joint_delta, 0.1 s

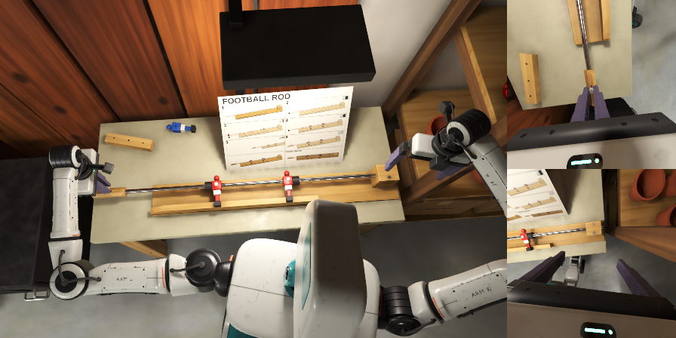R joints 149 43 -123 93 -50 100 -139, 414 -259 303, 0 0 -100, 0 -100 0, 128. L joints 80 109 -69 93 -86 102 -90, 248 636 121, -1 0 -100, -97 -26 1, 11. Torso joints 213. Base. Camera 9 108 1216, 33 6 -94, 19 -98 0

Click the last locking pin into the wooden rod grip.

L496507484507503478500489 B500500500
